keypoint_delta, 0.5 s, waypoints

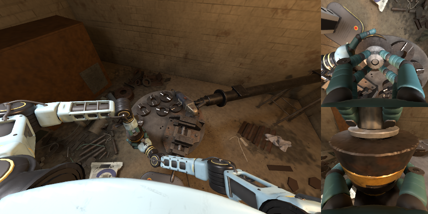R -159 689 263, -67 26 70, 72 0 69, 99, tips 18 -58 132, 19 56 132, -19 48 132, -19 -49 132. L -158 592 263, 0 100 0, -49 0 87, 17, tips 19 17 129, 19 -15 130, -19 -12 130, -19 16 130. Base. Head 9 54. Camera 1472, 0 81 59, 100 0 0

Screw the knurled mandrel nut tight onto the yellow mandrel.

R501500500510499510488500490t501527503i501459499m501451490r501549490 L500499500531499487468500517t499478490i500536477m500534477r500464477 B500500500
